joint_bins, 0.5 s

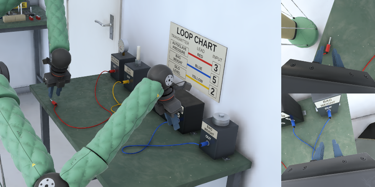R joints -12 68 43 112 73 -104 15, 555 -746 974, 35 -5 -93, -15 -99 -1, 28. L joints 123 0 -113 126 -65 74 19, 412 -115 879, 1 35 -94, 100 -2 0, 28. Torso joints 527. Camera -408 -1695 1704, 59 70 -42, 78 -62 6

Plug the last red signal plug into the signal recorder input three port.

128 128 128 128 128 128 128 64 120 123 118 128 114 119 129 64 127
